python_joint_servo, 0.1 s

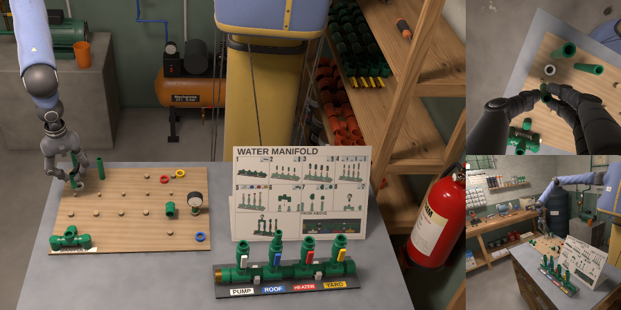R joints 93 68 -123 96 -60 1 -2, 650 -591 932, -2 5 -100, -49 87 5, 7, tips 0 -14 176, 15 15 177, -15 16 178. Torso joints 915. Base. Camera 1747 -44 2092, -73 -3 -68, -8 100 5
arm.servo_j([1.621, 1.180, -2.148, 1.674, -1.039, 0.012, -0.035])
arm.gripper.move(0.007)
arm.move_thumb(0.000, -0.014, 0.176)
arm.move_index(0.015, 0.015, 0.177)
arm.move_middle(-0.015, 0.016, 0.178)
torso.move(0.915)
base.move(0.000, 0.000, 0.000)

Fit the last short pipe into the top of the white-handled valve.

arm.servo_j([1.619, 1.144, -2.126, 1.686, -1.057, 0.007, 0.012])
arm.gripper.move(0.000)
arm.move_thumb(0.000, -0.006, 0.173)
arm.move_index(0.015, 0.009, 0.175)
arm.move_middle(-0.015, 0.009, 0.175)
